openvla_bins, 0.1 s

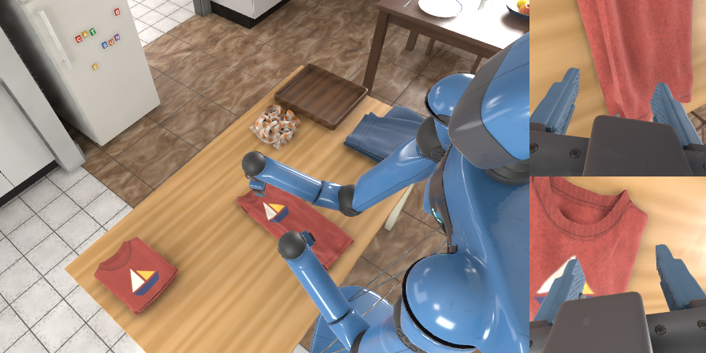R -4 23 1378, 13 28 95, 22 -94 24, 77. L 114 224 1237, 19 18 97, 84 -53 -6, 78. Base. Camera 1213, -2 -60 -80

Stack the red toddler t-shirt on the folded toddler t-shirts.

135 126 129 123 121 120 226 125 126 128 125 126 140 227 128 128 128
